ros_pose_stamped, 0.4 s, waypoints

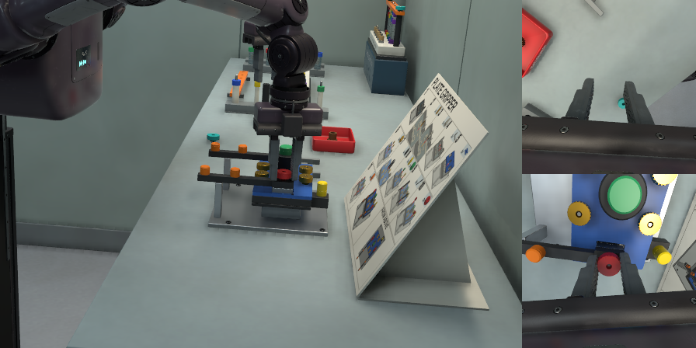R 534 -120 100, 0 0 -100, 95 31 0, 26. L 441 304 182, 0 0 -100, -74 -67 0, 36. Base. Camera 653 -1411 525, -12 94 -32, 99 14 6
right_pose: {position: {x: 0.5338, y: -0.1203, z: 0.0996}, orientation: {x: -0.589, y: -0.808, z: -0.001, w: 0.000}}
right_gripper: {position: 0.0256}
left_pose: {position: {x: 0.4407, y: 0.3043, z: 0.1817}, orientation: {x: -0.915, y: 0.403, z: 0.000, w: 0.000}}
left_gripper: {position: 0.0361}
base: {forward: 0.0000, left: 0.0000, turn_left: 0.000}

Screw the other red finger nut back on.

right_pose: {position: {x: 0.5342, y: -0.1207, z: 0.1000}, orientation: {x: -0.880, y: -0.475, z: 0.000, w: -0.001}}
right_gripper: {position: 0.0000}
left_pose: {position: {x: 0.4406, y: 0.3043, z: 0.1817}, orientation: {x: -0.915, y: 0.403, z: 0.000, w: 0.001}}
